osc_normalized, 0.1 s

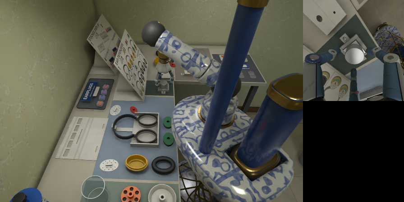R 514 11 54, 0 0 -100, -99 14 0, 72, tips 0 -44 146, 38 22 146, -37 22 146. Base. Camera -355 527 843, 65 -32 -69, -45 -89 0

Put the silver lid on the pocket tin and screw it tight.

[-0.005, -0.002, 0.124, -0.008, 0.010, -0.004, -0.05, 0.000, 0.000, 0.000, 0.000, 0.000, 0.000, 0.000, 0.000, 0.000, 0.000, 0.000, 0.000]
